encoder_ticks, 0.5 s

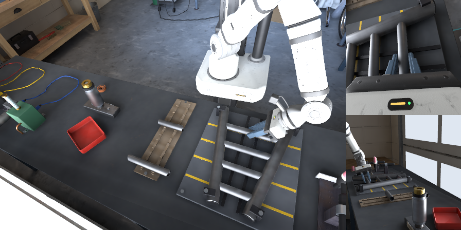R joints -43 33 111 -35 70 -16, 434 187 35, 6 -69 -72, -98 8 -16, 25. Torso joints 430. Camera 915 143 696, -56 -32 -76, -35 93 -13
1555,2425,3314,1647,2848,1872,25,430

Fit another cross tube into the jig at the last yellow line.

1552,2421,3322,1639,2845,1879,41,430
